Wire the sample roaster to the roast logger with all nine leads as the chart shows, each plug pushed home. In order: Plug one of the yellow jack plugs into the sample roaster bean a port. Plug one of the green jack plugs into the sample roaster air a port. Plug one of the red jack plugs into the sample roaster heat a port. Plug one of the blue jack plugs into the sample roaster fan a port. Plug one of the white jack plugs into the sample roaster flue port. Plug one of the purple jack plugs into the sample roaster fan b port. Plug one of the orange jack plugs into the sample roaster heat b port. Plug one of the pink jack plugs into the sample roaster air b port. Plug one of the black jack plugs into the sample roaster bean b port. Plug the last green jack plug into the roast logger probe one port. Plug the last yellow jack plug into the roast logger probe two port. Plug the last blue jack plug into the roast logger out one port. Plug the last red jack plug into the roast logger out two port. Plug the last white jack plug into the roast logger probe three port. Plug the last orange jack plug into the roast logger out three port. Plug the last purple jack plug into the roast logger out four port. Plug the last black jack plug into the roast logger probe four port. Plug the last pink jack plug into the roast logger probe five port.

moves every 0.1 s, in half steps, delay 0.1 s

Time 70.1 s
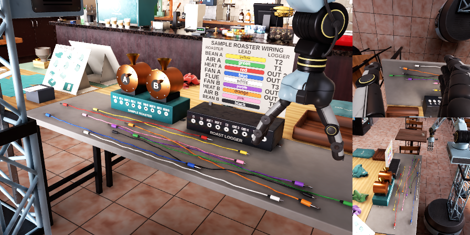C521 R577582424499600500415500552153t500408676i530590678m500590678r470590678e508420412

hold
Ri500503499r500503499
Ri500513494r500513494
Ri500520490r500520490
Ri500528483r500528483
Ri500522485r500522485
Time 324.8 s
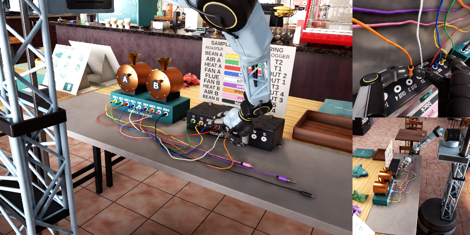C521 R558636547479577560430445545007t500483658i530594677m500513660r470594677e531501435

Rt500508496i500497501m500489494r500497501
Ri500499500r500499500
Ri500501500r500501500
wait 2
R506498506
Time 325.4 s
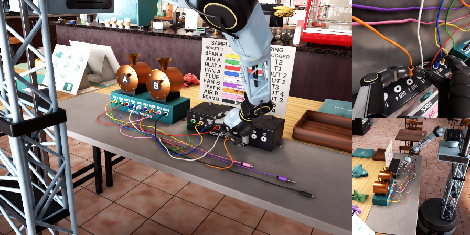C521 R559636548479577560430445546007t500483659i530593677m500513661r470593677e531501435

R509498512
R511500516
R510500515499498502500
R509498512
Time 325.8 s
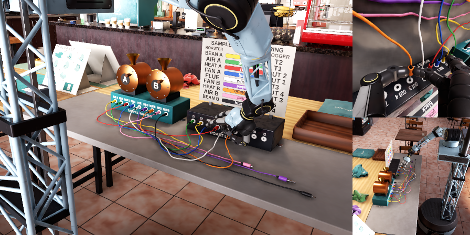C521 R561636550479577560430445546007t500483659i530593677m500513661r470594677e532501437

R509498512
R506500513
R506500513
hold
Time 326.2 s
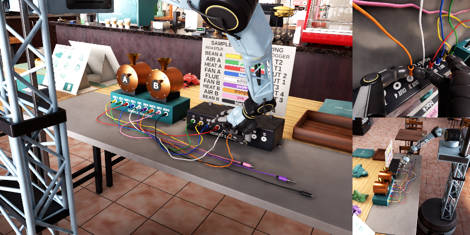C521 R562635552478577560430445545007t500483659i530593677m500513661r470594677e533502440

hold
R500500500i500501499r500501499
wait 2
Rt500509494i500501500m500487492
R501500503m500486492
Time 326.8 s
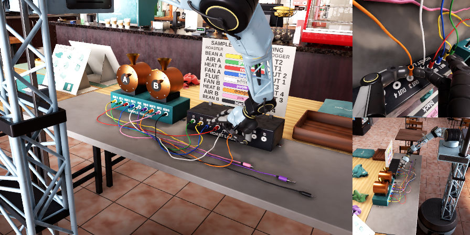C521 R563636553478577559430445545007t500483659i530594676m500513661r470594676e533502441

R503500507
R506500510
R507498511
R509498512t500510494m500485491
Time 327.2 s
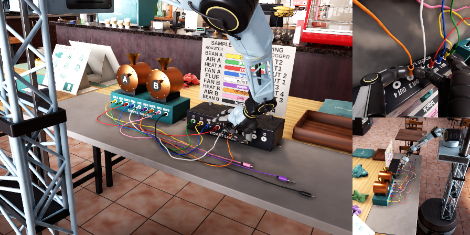C521 R563636554478577559430445545007t500483658i530595676m500513661r470594676e533502442

R510498515t500512492m500482489
R508500514t500514491m500479487
Rt500515490m500477485
R503498507t500517489m500474483
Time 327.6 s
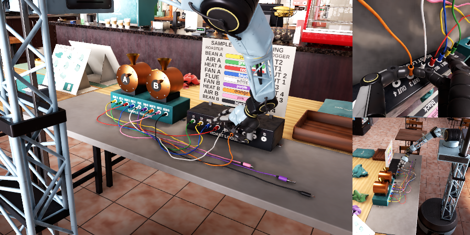C521 R565636556478577559430445545006t500484658i530595676m500513661r470594676e534503444

Rt500518487m500472480
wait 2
R501500503t500510494m500485491
R500500500t500500501m500499500
Rt500499500m500501500
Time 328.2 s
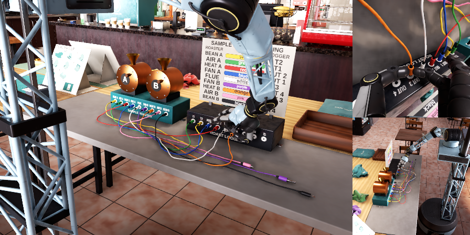C521 R565636556478577559430445545006t500484658i530595676m500513661r470594676e534503444

Rt500499500
Rt500498500m500502500
R497500498t500498500m500502500
R491502495505502499500t500495500i500502499m500505500r500502499
R489506491510504499500t500497499i500515492r500515492
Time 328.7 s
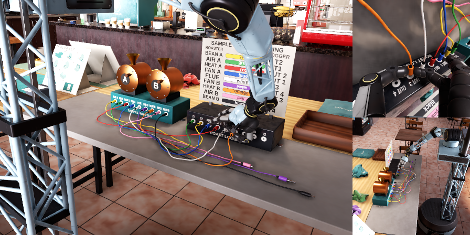C521 R564636556478577560430445545010t500481659i530595676m500515661r470594676e534503444

R486508489514506499500i500517491r500520489
R488506488513506498500i500516490m500501499r500517490
R491504492510504499500i500516489r500514490
Ri500513490r500511491
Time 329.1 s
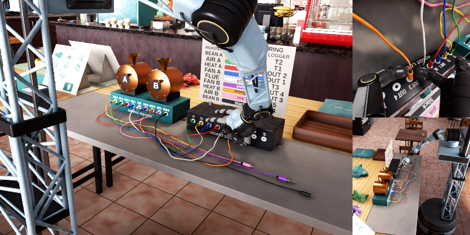C521 R562637554481572567431442543016t500479658i530612667m500518660r470613666e529509436

Rr500509493
Rt500502500i500504496m500498500r500506495
Rt500505500i500503497m500495500
hold
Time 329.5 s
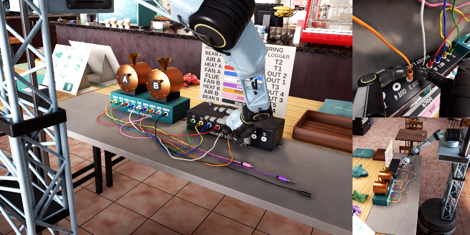C521 R562637554481571568431441542016t500479658i530621660m500518660r470624658e527511434

Rt500504500m500495500
Rt500499500m500495500
R499500502m500495500
Rt500502499m500496498r500499501
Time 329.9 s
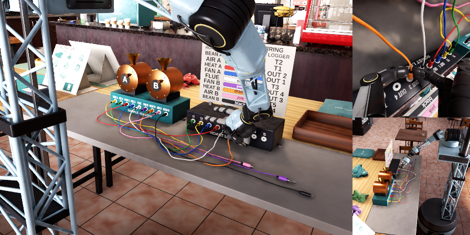C521 R562637554481571568431441542006t500482658i530621660m500512660r470625657e527511434

Rt500508496i500500499m500489493r500495504
Rt500511494i500495504m500486490r500493506
R504500505i500493506r500492506
R507500511t500512494i500494505m500484490r500492506
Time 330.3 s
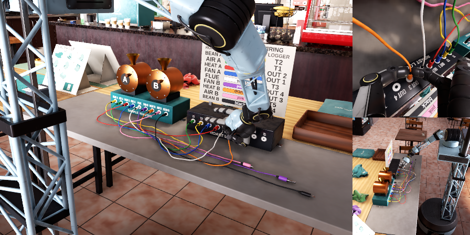C521 R562637554481571568431441542003t500484657i530615665m500510659r470620661e527511434

R513498517t500512494i500496503m500483489r500492506
R515496521t500513493i500496503m500480487r500492505
R518494525t500514492m500478485r500492505
R518494525t500516491i500498501m500475483r500492505
